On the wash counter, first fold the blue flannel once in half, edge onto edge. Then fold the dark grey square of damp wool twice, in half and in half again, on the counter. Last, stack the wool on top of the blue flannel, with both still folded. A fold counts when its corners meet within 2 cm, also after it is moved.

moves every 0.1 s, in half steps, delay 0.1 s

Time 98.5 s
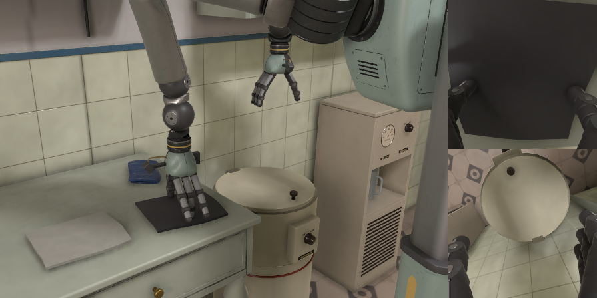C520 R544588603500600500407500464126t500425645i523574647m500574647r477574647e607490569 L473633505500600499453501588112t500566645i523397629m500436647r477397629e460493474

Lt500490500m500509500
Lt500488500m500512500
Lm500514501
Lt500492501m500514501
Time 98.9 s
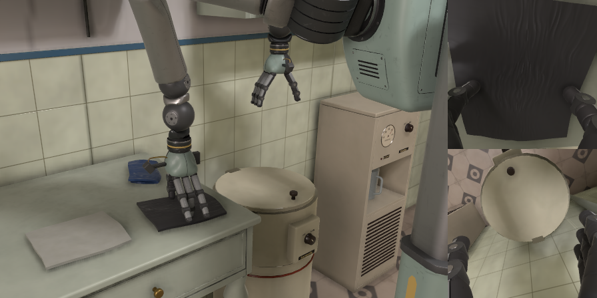C520 R544588603500600500407500464126t500425645i523574647m500574647r477574647e607490569 L474633505500600499453501588096t500558644i523397629m500444646r477397629e460493474

L500504497t500493501m500514501
Lt500493501m500513501
L502502499t500491500m500501500
Lt500490500
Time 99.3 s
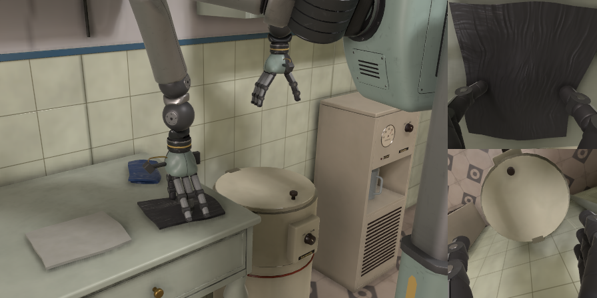C520 R544588603500600500407500464126t500425645i523574647m500574647r477574647e607490569 L474633505500600499453501588087t500555645i523397629m500450646r477397629e460493474

Lt500490500
L500502497t500491500
L502502496t500499501i500501501m500509501r500501501
Lt500495500i500504503m500518500r500505504
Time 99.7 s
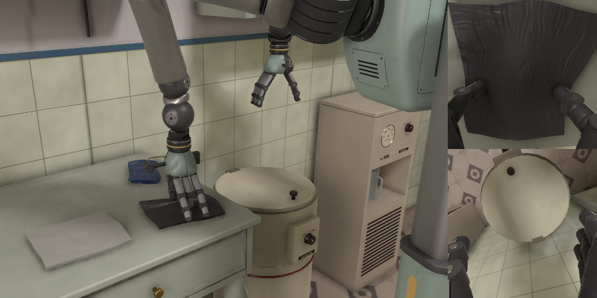C520 R544588603500600499407500464126t500425645i523574647m500574647r477574647e607490569 L473633505500600499453501588081t500548645i523397629m500448646r477397629e460493474

Lt500490500i500507506m500526499r500506505
Lt500488500i500506505m500524498r500506505
Lt500486499i500506505m500519497r500506505
Lt500485498i500506505m500514497r500506505
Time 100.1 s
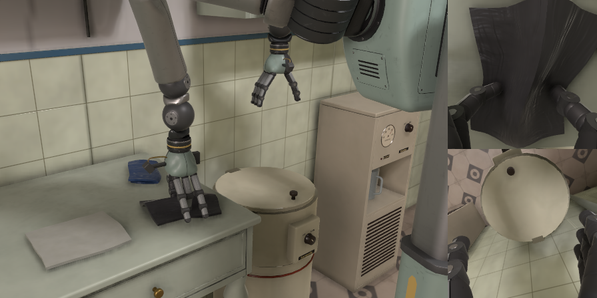C520 R544588603500600500407500464126t500425645i523574647m500574647r477574647e607490569 L473633505500600499453501588050t500541645i523404635m500473644r477404635e460493474

Lt500488499i500507505m500507500r500507505
Lm500502501r500506504
Li500502501m500499502r500503502
Li500497498
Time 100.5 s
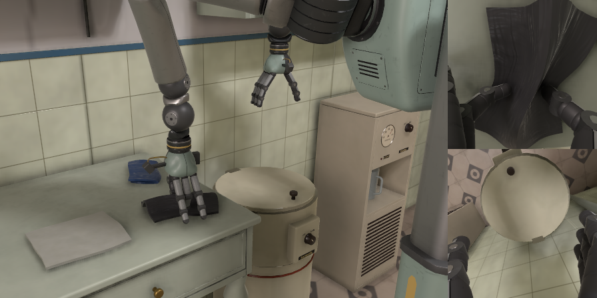C520 R544588603500600499407500464126t500425645i523574647m500574647r477574647e607490569 L473633505500600499453501588034t500532644i523413641m500480644r477411640e460493474

Li500493495r500499499
Lt500493500m500503500r500498498
Lt500490499i500496497m500509498r500500499
Lt500490499i500499499m500509498r500504502
